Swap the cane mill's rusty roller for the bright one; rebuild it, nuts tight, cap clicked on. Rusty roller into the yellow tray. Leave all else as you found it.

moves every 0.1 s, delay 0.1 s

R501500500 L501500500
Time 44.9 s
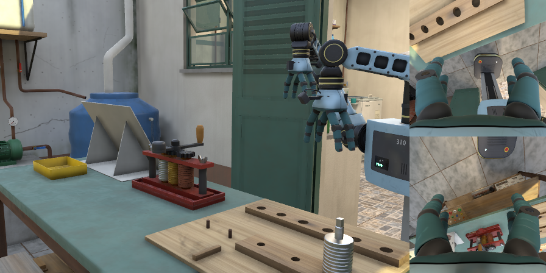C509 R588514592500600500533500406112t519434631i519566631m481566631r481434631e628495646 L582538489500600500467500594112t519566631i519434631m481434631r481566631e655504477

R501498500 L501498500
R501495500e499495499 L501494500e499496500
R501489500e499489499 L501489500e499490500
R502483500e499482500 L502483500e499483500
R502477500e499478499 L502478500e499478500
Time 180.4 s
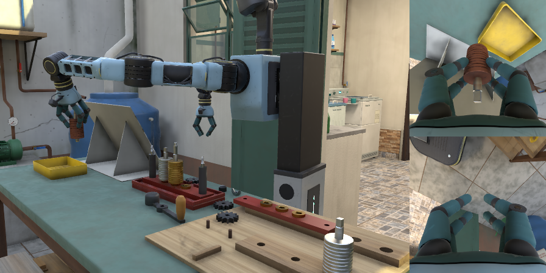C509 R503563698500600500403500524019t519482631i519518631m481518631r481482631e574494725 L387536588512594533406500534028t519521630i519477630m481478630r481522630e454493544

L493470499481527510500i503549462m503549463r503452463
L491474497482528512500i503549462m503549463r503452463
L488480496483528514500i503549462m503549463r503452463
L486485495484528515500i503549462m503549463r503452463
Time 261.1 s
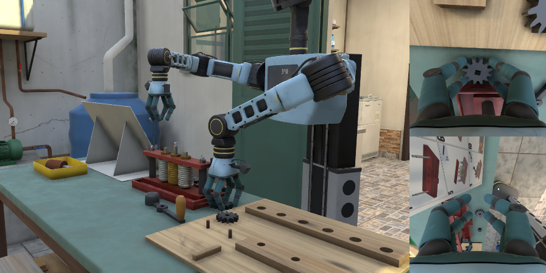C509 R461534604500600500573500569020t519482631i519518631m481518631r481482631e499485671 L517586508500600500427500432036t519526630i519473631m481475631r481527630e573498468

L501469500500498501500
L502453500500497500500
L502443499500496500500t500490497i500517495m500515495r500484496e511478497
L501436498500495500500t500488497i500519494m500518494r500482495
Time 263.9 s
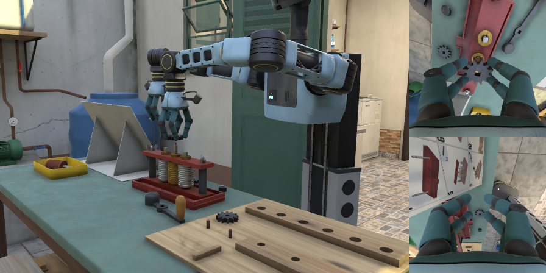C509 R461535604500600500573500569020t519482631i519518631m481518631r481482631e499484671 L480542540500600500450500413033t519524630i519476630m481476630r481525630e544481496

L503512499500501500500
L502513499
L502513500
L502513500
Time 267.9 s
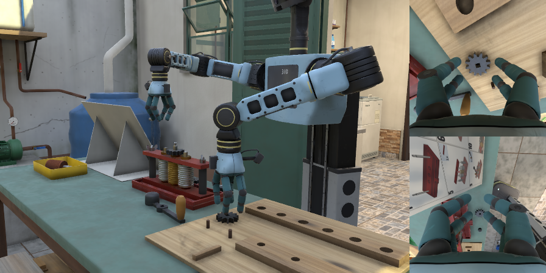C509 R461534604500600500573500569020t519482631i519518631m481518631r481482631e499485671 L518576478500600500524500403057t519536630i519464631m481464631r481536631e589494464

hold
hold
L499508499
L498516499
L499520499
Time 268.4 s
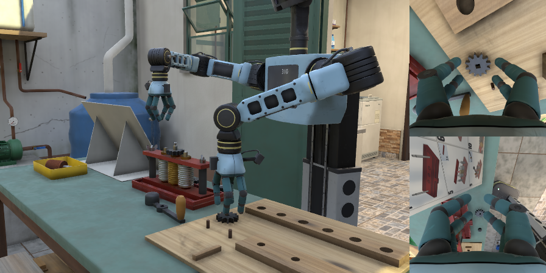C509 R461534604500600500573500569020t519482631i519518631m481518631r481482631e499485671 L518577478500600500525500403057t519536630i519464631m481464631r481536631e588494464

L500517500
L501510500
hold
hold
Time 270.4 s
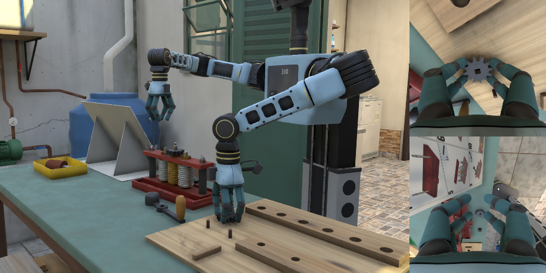C509 R461534604500600500573500569020t519482631i519518631m481518631r481482631e499485671 L518582478500600500524500403036t518527630i519475631m481473631r481525631e587496464

L496446509500515500500t500490497i500516495m500518495r500484495
L492443517500520500500t500488497i500519494m500520494r500481494
L488444524500523500500t500486496i500521493m500522493r500479493e489481504
L483450532500526500500i500522492m500524492r500478492e479479507
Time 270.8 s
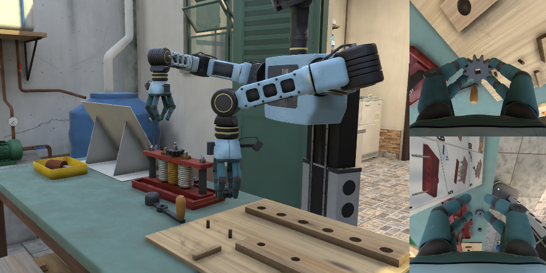C509 R461534604500600500573500569020t519482631i519518631m481518631r481482631e499485671 L516565480500600500508500400036t518526630i519475631m481473631r481525630e589492464

L480457539500527500500
L476466545500528500500
L474474549500528500500
L473482552500528500500
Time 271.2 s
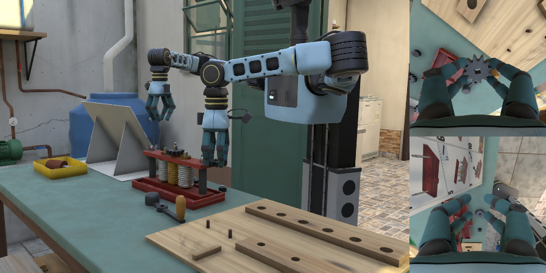C509 R461534604500600500573500569020t519482631i519518631m481518631r481482631e499484671 L509550493500600500476500403035t518526630i519475630m481473631r481525630e581485466

L473489553500527500500
L472495554500525500500
L473499552500523501500e457496530
L475502548501519501500
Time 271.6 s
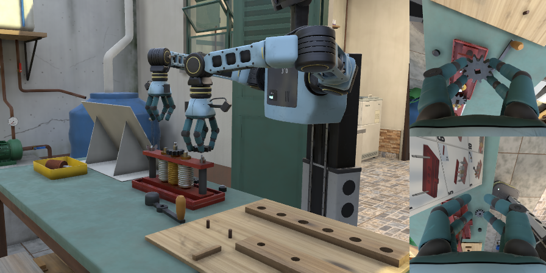C509 R461534604500600500573500569020t519482631i519518631m481518631r481482631e499484671 L499545511501600499445500416035t518526630i519475630m481473631r481525630e565482474

L479504541501515501500
L484505532501510501500
L488505523500507501500
L493502513
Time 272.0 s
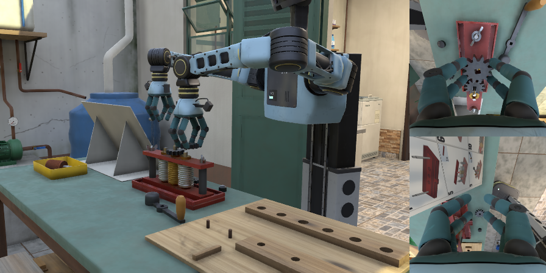C509 R461535604500600500573500569020t519482631i519518631m481518631r481482631e499484671 L491546527501600500429500429035t518526630i519475630m481473631r481525630e554482484

hold
hold
hold
hold
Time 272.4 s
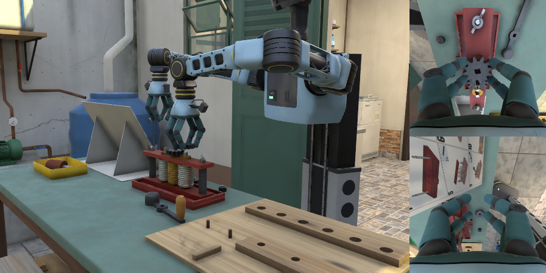C509 R461535604500600500573500569020t519482631i519518631m481518631r481482631e499484671 L489547531500600499427500432035t518526630i519475630m481473631r481525630e551482487

hold
L502500500
hold
hold
L502499499
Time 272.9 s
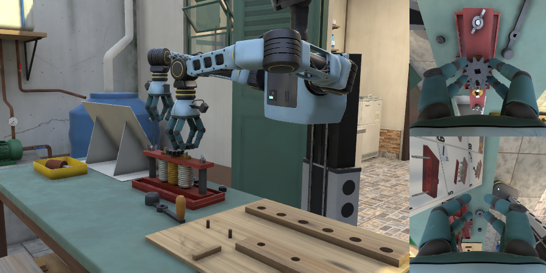C509 R461535604500600500573500569020t519482631i519518631m481518631r481482631e499484671 L489547531500600500427500432035t518526630i519475630m481473631r481525630e551482486

hold
hold
hold
L501503500500498500500
L500508500500496500500
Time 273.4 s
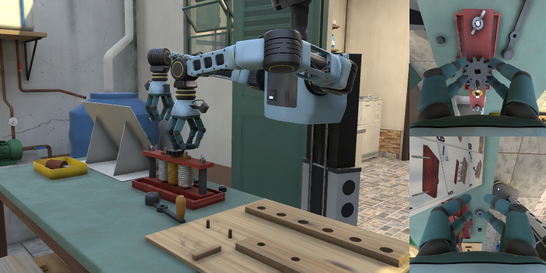C509 R461535604500600500573500569020t519482631i519518631m481518631r481482631e499484671 L489547530500600500427500432035t518526630i519475630m481473631r481525630e551482486

L500511500
L501511500
L502510500
L502510500
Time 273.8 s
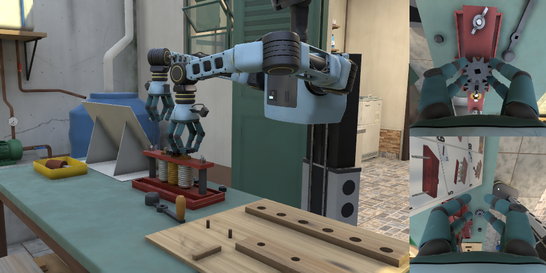C509 R461535604500600500573500569020t519482631i519518631m481518631r481482631e499484671 L488551530500600500430500429035t518526630i519475630m481473631r481525630e551484487

hold
hold
hold
Lt500490498i500517495m500518495r500484495
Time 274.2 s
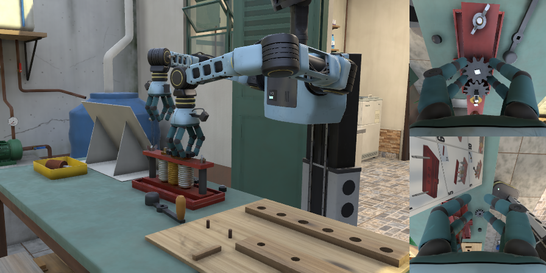C509 R461535604500600500573500569020t519482631i519518631m481518631r481482631e499484671 L489553530500600500430500429035t518526630i519475630m481473631r481525630e550485487

Lt500496500i500506499m500506499r500494499
Lt500501500i500499500m500499500r500501500
L501497499t500503500i500497500m500497500r500503500
L501488500t500504500i500495500m500495500r500504500
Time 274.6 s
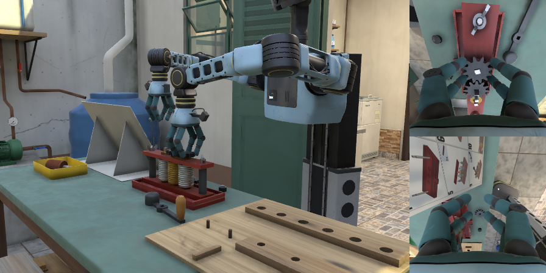C509 R461534604500600500573500569020t519482631i519518631m481518631r481482631e499484671 L489553530500600500430500429039t518528631i519473631m481472631r481527631e550485487

L502476502t500508500i500490500m500492500r500509500
L503465513t500506500i500492500
L504461527m500496500
L506474544
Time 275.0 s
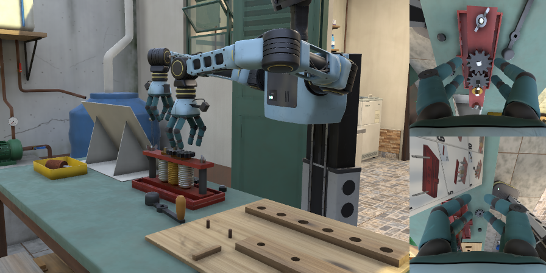C509 R461535604500600500573500569020t519482631i519518631m481518631r481482631e499484671 L489545533500600500430500429054t518535631i519465631m481465631r481535631e551482487

L507492555500501500500
L508513559e479501531
L507525557501502500500e478507533
L507536552
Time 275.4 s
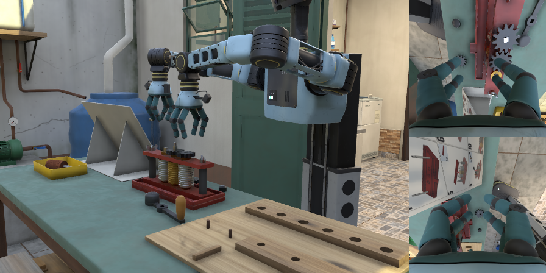C509 R461535604500600500573500569020t519482631i519518631m481518631r481482631e499484671 L491543552500600499429499430056t518536631i519464631m481464631r481536631e545479496

L507543546
L506550539501501500500
L505554533
L504554524
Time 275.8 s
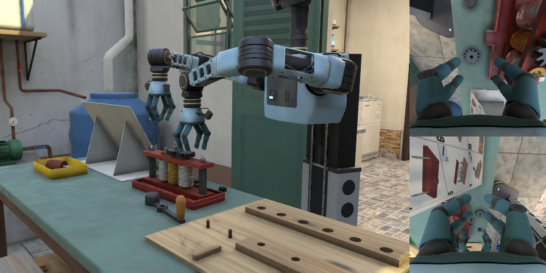C509 R461535604500600500573500569020t519482631i519518631m481518631r481482631e499484671 L493558568501600499428500431056t518536631i519464631m481464631r481536631e538484507

L504551516
L503542508
L502533503
L501519500500501501500
